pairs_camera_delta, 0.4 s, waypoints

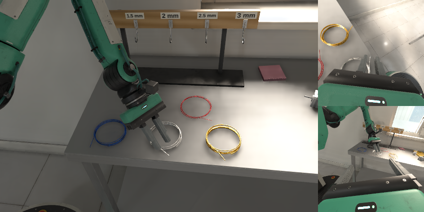R -64 277 413, -1 -59 81, 92 -32 -23, 110. L 6 96 714, 51 85 13, -75 51 -43, 24. Camera 1427, -8 -70 -71

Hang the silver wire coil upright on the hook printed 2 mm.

R: position x=+1 y=+0 z=+1 | L: position x=+15 y=+31 z=+15 rotation rx=-0.1 ry=-1.1 rz=-1.3 grip=-16
